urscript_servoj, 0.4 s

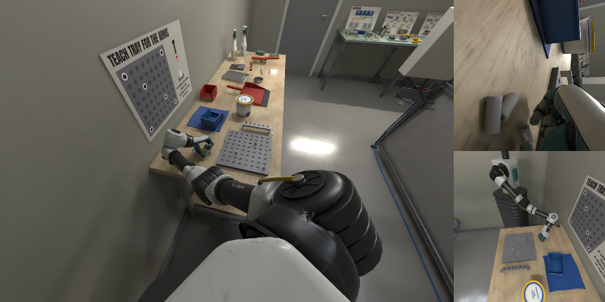R joints 40 -2 40 -50 -97 56, 493 -338 905, -57 -24 -79, 40 -92 0, 11, tips 18 28 106, 17 66 107, 6 43 74, -10 40 66, -22 39 60. Torso joints 444. Base. Head -43 50. Camera 50 -55 1542, 47 -43 -77, -68 -74 0
servoj([0.7045, -0.0435, 0.6985, -0.8779, -1.7007, 0.9829])
rq_move(225)
set_thumb([0.018, 0.028, 0.106])
set_index([0.017, 0.066, 0.107])
set_middle([0.006, 0.043, 0.074])
set_ring([-0.010, 0.040, 0.066])
set_little([-0.022, 0.039, 0.060])
set_torso([0.444])
set_base([0.000, 0.000, 0.0000])
set_head([-0.7440, 0.8748])

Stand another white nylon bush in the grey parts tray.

servoj([0.7077, -0.0437, 0.6763, -0.8755, -1.6871, 0.9985])
rq_move(236)
set_thumb([0.017, 0.033, 0.106])
set_index([0.017, 0.062, 0.107])
set_ring([-0.010, 0.040, 0.065])
set_little([-0.021, 0.039, 0.059])
set_base([0.000, 0.000, 0.0001])
